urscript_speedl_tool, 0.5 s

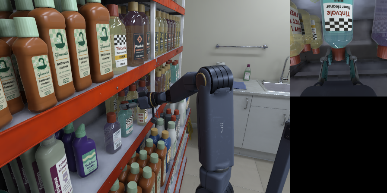R -97 321 765, -90 30 33, -34 0 -94, 36. Camera 474, 0 34 94, 100 1 0

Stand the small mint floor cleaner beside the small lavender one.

speedl(in_tool([0.000, 0.000, 0.000, 0.00, 0.00, 0.00]), a=5)
rq_move(109)
